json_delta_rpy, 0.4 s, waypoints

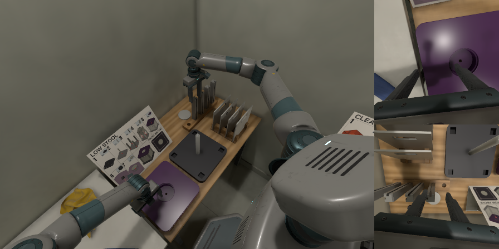R 642 -498 259, -1 1 -100, 21 98 1, 55. L 501 99 94, 0 0 -100, -8 -100 0, 109. Base. Camera 186 161 1018, 39 -48 -79, -81 -58 -5

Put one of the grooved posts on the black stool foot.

{"right": {"position": {"x": 18.7, "y": -25.0, "z": -8.0}, "rotation": {"roll": -0.9, "pitch": -0.6, "yaw": 7.1}}, "left": {"position": {"x": -0.2, "y": 0.2, "z": 0.1}}}
